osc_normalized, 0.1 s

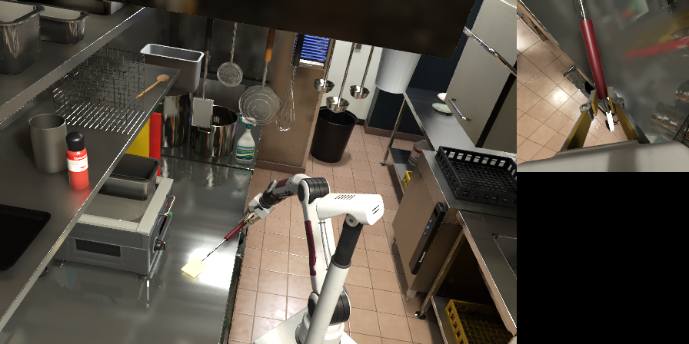R 652 -154 37, 43 19 -88, 84 28 46, 20. Camera -481 951 1342, 59 -60 -54, -63 -76 14

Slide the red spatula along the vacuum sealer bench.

[-0.001, -0.004, -0.024, -0.006, -0.003, 0.001, 0.50]
